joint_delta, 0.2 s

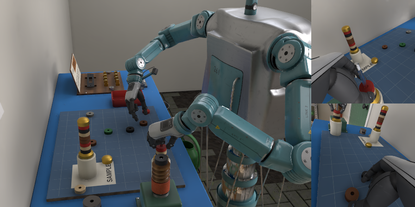R joints 18 70 -38 116 90 -42 -5, 356 -232 52, -25 34 -91, 81 59 0, 31, tips 15 15 124, 15 79 125, 6 44 74. L joints 29 43 -26 123 61 -72 31, 424 141 140, -17 -39 -91, -92 40 0, 15, tips 15 -27 124, 15 -68 125, 6 -45 63. Torso joints 355. Base. Camera 784 953 696, -35 -84 -42, -93 38 1

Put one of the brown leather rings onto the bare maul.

R489483487495473514503493t499505500i500495500m499500500 L500500499499499500500486t499500500i500501500m500500500
